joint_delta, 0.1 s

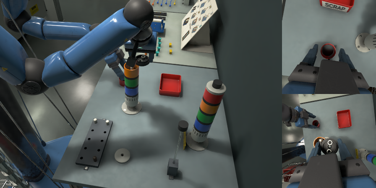R joints -21 20 102 28 -108 -56, 501 56 1094, 2 49 -87, 100 -2 1, 55. L joints 4 -21 110 4 -60 -8, 407 227 886, 48 -2 -88, -4 -100 0, 68. Torso joints 815. Base. Camera 544 -560 1503, -5 72 -69, 100 9 2

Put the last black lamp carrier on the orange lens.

R483495516520461464494 B500500500
